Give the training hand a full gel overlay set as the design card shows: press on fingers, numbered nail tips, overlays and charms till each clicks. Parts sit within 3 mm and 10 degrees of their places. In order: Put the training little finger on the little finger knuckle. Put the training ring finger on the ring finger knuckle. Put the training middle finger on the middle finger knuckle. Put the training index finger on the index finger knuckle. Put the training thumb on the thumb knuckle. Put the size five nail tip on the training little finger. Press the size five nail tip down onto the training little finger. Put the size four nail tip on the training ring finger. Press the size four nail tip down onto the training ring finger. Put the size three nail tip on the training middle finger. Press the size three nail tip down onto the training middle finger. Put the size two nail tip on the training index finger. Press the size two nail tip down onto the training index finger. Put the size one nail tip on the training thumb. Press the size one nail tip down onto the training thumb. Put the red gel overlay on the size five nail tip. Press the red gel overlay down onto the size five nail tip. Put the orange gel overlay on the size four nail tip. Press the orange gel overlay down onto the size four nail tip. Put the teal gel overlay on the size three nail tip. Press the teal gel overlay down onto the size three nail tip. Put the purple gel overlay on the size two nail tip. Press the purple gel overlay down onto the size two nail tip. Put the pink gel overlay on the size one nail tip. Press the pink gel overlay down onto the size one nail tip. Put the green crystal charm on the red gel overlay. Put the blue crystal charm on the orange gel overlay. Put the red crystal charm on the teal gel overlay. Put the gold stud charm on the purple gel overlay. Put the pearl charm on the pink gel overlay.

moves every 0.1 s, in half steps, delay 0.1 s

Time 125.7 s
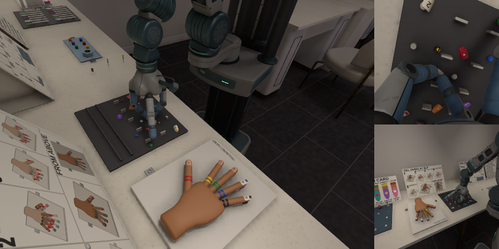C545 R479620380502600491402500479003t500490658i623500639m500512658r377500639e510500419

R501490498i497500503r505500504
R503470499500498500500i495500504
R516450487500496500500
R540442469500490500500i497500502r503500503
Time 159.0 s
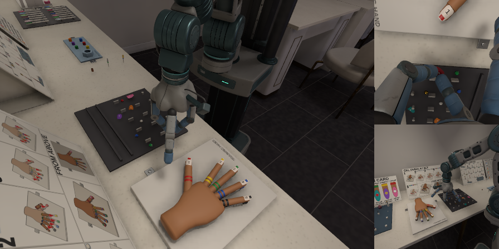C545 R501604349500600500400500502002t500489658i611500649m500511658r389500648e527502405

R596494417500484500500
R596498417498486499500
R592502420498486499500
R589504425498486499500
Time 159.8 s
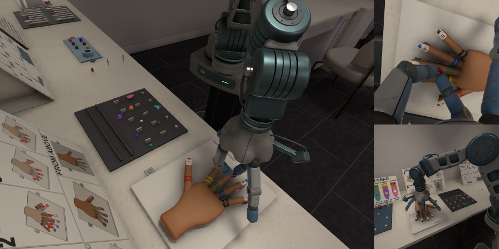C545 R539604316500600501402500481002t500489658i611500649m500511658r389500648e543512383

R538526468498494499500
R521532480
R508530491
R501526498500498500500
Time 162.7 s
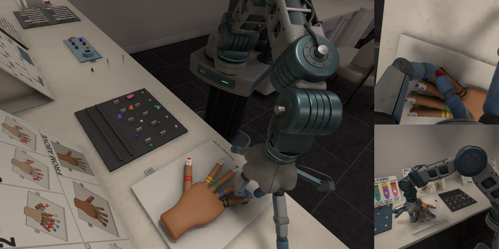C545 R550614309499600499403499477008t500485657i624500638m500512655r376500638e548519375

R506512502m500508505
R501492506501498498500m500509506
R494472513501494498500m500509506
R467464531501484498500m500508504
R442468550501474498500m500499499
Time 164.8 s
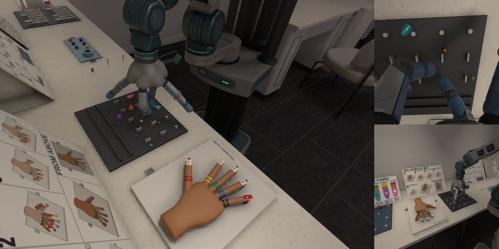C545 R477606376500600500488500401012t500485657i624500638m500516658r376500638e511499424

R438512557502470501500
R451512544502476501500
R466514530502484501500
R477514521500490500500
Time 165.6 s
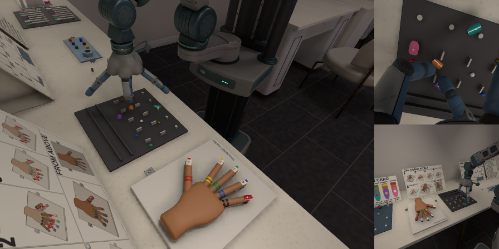C545 R461611391501600500516500401012t500485657i624500638m500516658r376500638e501500430

hold
R500518500
R501536498500502500500
R501540498
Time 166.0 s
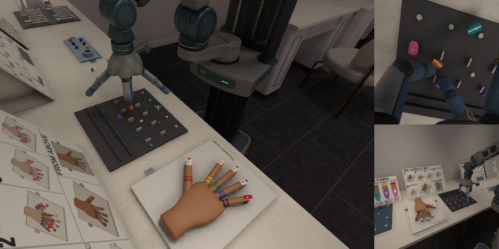C545 R461612391500600500516500401012t500485657i624500638m500516658r376500638e500500429

R500532500
R499522502
R500514500
R500506500
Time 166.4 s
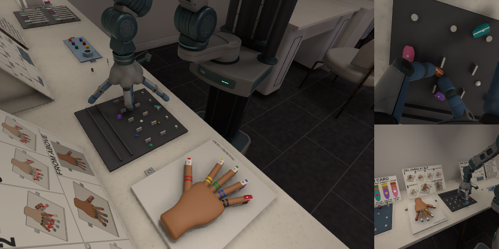C545 R461619391501600500515500401012t500485657i624500638m500516658r376500638e496502425

hold
hold
Rt500505500m500495500
hold
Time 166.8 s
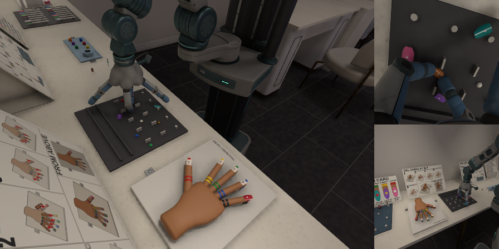C545 R461620391500600500515500401012t500485657i624500638m500516658r376500638e496502425

Rt500505500m500494500
Rt500506500m500493499
Rt500503500m500493499
Rt500502499m500496498
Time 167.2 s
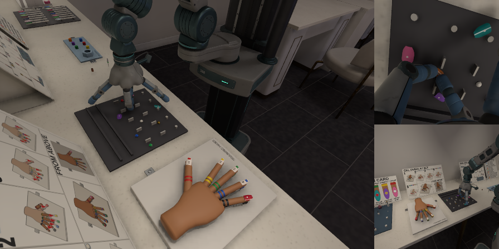C545 R461619391500600500515500401003t500490658i624500638m500511659r376500638e496502425

Rt500503497i495500504m500494496r505500504
Ri494500505r506500505
Ri494500505r506500505
Ri495500504r505500504
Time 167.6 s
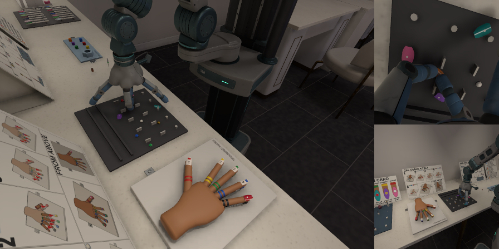C545 R461620391500600500515500401003t500489658i620500642m500511658r380500641e496502425

R500492500i495500504r505500504
R503474499502502501500i495500504r505500504
R515456488500506500500i495500504r505500504
R536450471500514500500
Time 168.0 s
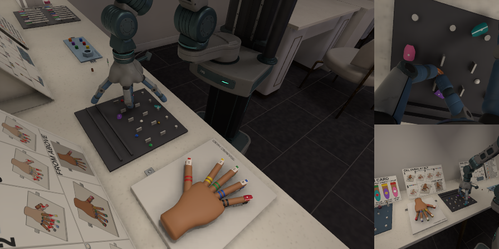C545 R461616390500600500514500401003t500489658i614500646m500511658r386500646e498501426

R557454451500524500500
R577460436500530500500
R588468426500534500500
R593476422501538498500
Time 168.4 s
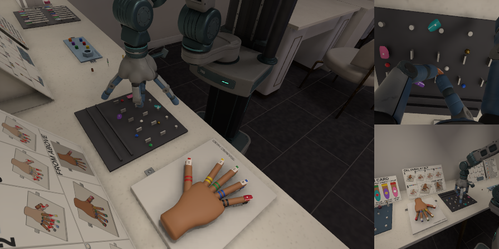C545 R474607380500600500496500400003t500489658i612500648m500511658r388500648e508499427

R595484422501538498500
R595488422500538500500
R595490422500538500500
R595492422498538499500
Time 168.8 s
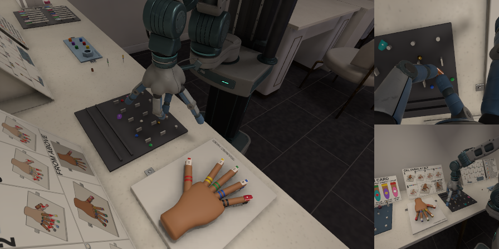C545 R494603363499600500468500405003t500489658i611500648m500511658r388500648e519499419

R594496421498538499500
R595498422498538499500
R595500422498538499500
R595502422498538499500
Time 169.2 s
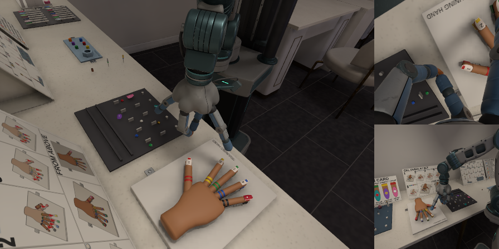C545 R514602346500600500443500418003t500489658i611500648m500511658r388500648e528500408

R592504424498538499500
R587508428500536500500
R579510435500532500500
R570512441498528499500
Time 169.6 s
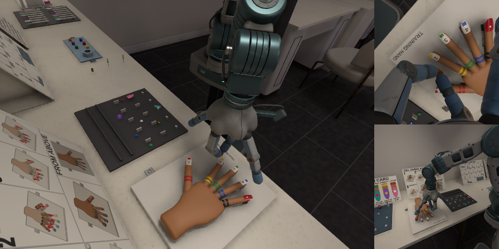C545 R533604331500600501423500436003t500489658i611500648m500511658r388500648e537504396

R561514449498524499500
R551518457498520499500
R537524470498516499500
R521530483
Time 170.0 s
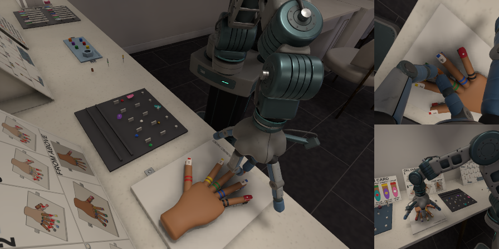C545 R545607321500600501414501450003t500489658i611500648m500511658r388500648e544510386

R507530493497504501500
R504524498
R502514501
hold
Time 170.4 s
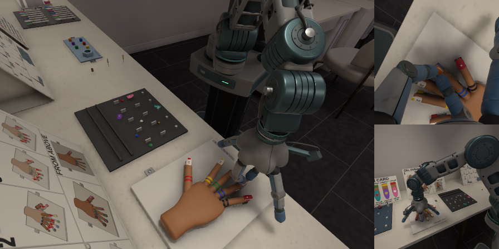C545 R547613319500600500412500452003t500489658i611500648m500511658r388500648e546512382

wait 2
Rt500503498m500495497
Rt500500499i505500496m500499498r495500496
Rt500497500i511500491m500503500r489500492
Rt500496500i512500490m500505500r488500490
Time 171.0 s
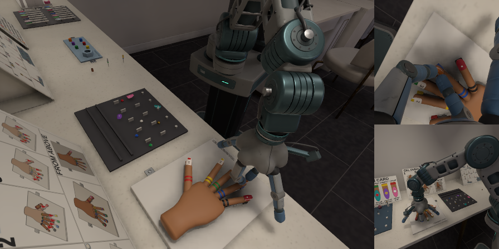C545 R547613319500600500412500452003t500489657i612500648m500511657r388500647e546512382

R500500500t500496501
Rt500498500
R500498500m500501500
R500494500
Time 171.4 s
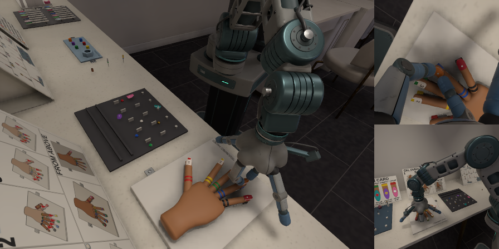C545 R547613319500600500412500452012t500485658i623500638m500516657r376500638e546512382

R505492503
R516494508
R518498509
R511502505
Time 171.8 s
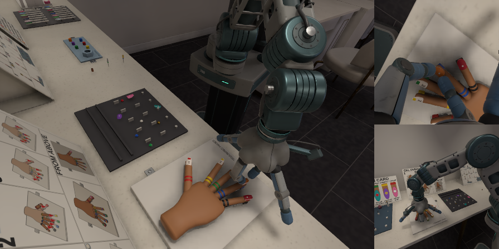C545 R549612320500600500412500452012t500485657i624500638m500516657r376500638e547511383

R501508503
R499514502
R500516500
R500520500
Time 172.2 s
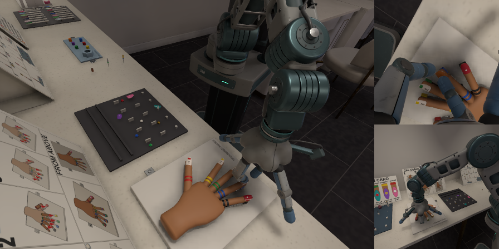C545 R550613320500600499412499452011t500485657i624500638m500515657r376500638e548511383

R502522501m500502502
hold
Rm500505504
Rm500506504
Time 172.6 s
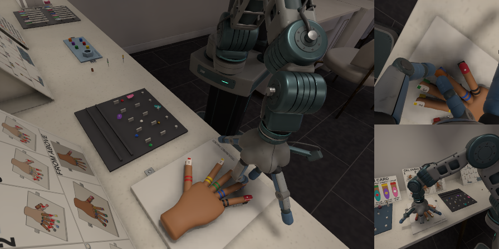C545 R549614320499600498412498453008t500485657i624500638m500512655r376500638e548512383

Rm500507505
R504512505504498498500m500508505
R502492508504496498500m500509506
R496472514504490498500m500509506
R477466528501474498500m500507504
R458470544501456498500m500499499
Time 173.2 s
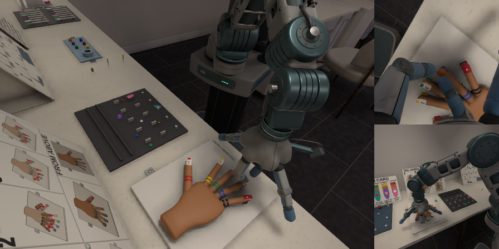C545 R549611321500600500414500450015t500485657i624500638m500519660r376500638e547511384

R444480562501442498500m500496497
R436486570500434500500
R433490575500430500500m500497498
R432492577502428501500
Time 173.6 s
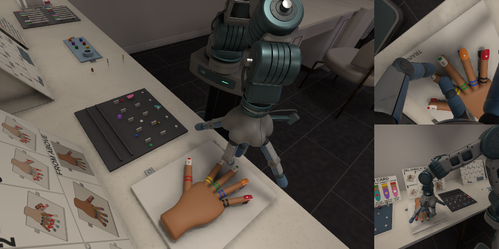C545 R539607333500600499439500421013t500485657i624500638m500517658r376500638e540504395

R430494576502426501500
R432496577502426501500
R432498577503428499500
R432500577503428499500
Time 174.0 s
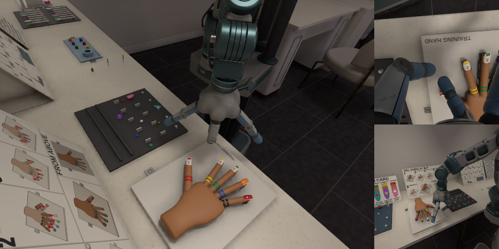C545 R524605349500600499488499401012t500485657i624500638m500516657r376500638e531500409

R430500576502428501500
R430500576500428500500
R433502575502428501500
R433504575502428501500
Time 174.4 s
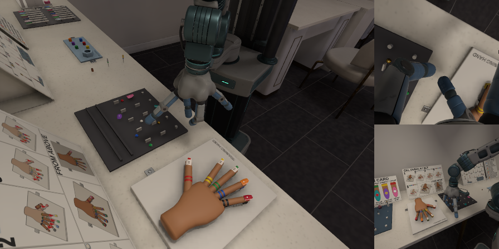C545 R510605365500600499540499408012t500485657i624500638m500516657r376500638e523498423

R433506575502428501500
R433506575500428500500
R437508569500434500500
R444510562502442501500
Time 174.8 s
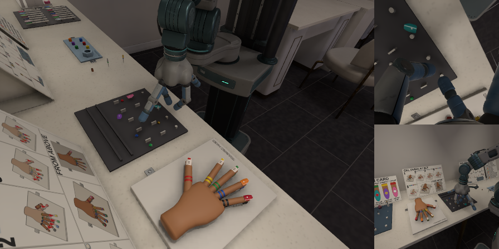C545 R496606381500600499581499441012t500485657i624500638m500516657r376500638e516498436

R455512549502452501500
R465512542502460501500
R474514528500472500500e477500513
R483514518500482500500e478500507
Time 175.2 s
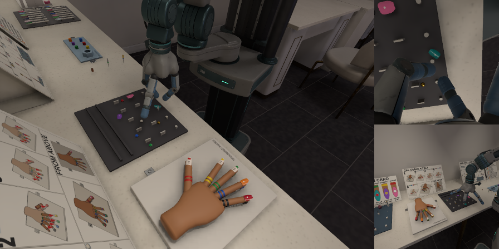C545 R486609392500600500597500474012t500485657i624500638m500516657r376500638e511498442

R492510509
hold
hold
hold
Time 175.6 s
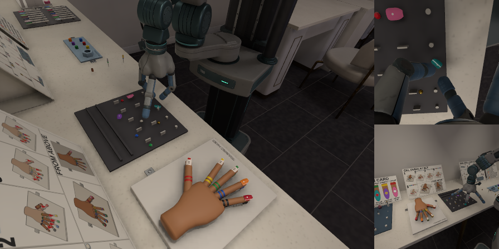C545 R484611395500600500598500482012t500485657i624500638m500516657r376500638e508498443

R500518500
R500536500500498500500e477504477
R500540500e471506476
R499532502e476506482
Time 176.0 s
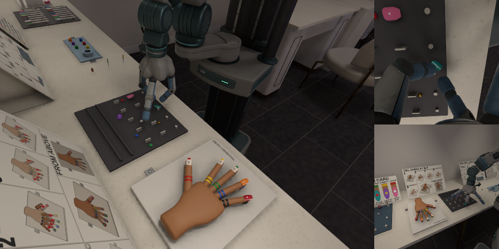C545 R484614395500600500598500482012t500485657i624500638m500516657r376500638e506498440

R500522500e484504487
R501514498e490504493
Re496502499
hold
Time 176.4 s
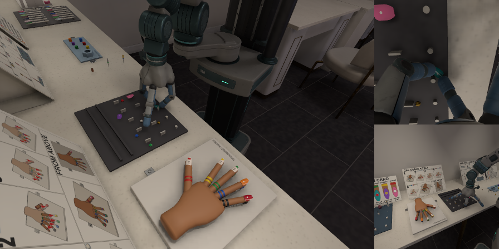C545 R484620395500600500599500483012t500485657i624500638m500516657r376500638e502499437

hold
hold
Rt500505500m500495500
hold
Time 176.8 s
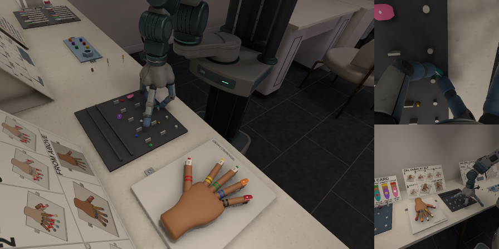C545 R484620395500600500598500483012t500485657i624500638m500516657r376500638e502499437

Rt500505500m500495500
Rt500500499m500494500
Rt500499500m500494500
Rt500502499m500498499
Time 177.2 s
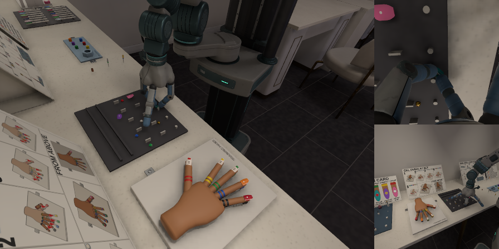C545 R484620395500600500598500483004t500488658i624500638m500511658r376500638e502499438

Rt500506498i497500503m500496496r502500502
Rt500506498i495500504r505500504
Ri494500505m500495497r506500505
Ri493500505r505500505
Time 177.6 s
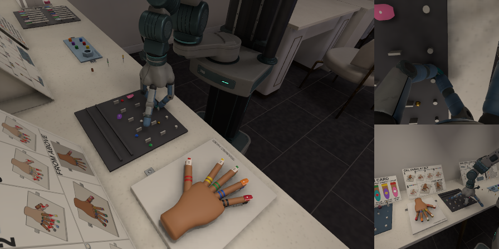C545 R484620395500600500598500483004t500488658i622500640m500511657r377500640e502499438

R500498500i495500504r507500505
R503482499500502500500
R506462494500506500500i497500503r504500503e507496533
R520448477500522500500i496500503r504500503e508496532
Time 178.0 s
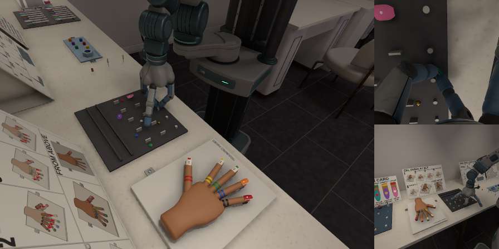C545 R484618395500600500598500482004t500489658i615500645m500512658r385500646e503499439

R535446458500540500500e513496513
R554454437500558500500e519498486
R566466426501568498500
R569474421501574498500
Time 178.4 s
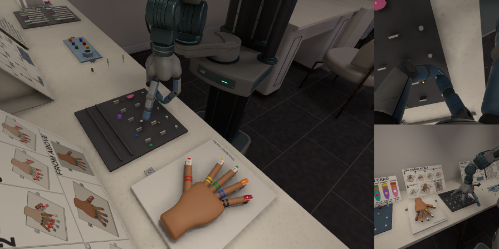C545 R491608387500600500590500457004t500489658i612500648m500512658r389500648e505498442

R569480421500576500500
R572486421500578500500
R572490421500578500500
R571494420500578500500
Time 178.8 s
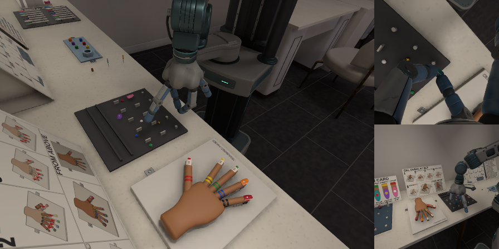C545 R506603370500600500555500416004t500489658i611500648m500512658r389500649e511499430

R572496421498578499500
R572498421498578499500
R571500422498576499500
R568504423500574500500
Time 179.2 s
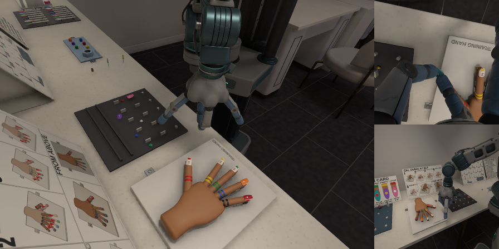C545 R521602354500600501501501400004t500489658i611500648m500512658r389500649e519500415

R565508428500570500500
R559512433497564501500
R553514442497558501500
R545516451498550499500
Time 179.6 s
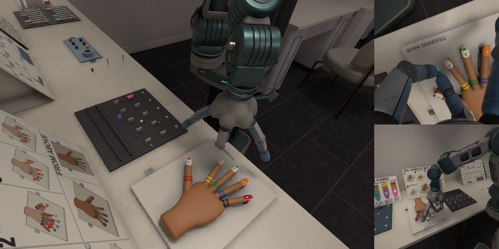C545 R534604338500600501452501412004t500489658i611500648m500512658r389500649e528504401

R538520458498540499500
R523528472497526501500
R513532487497514501500
R503528495
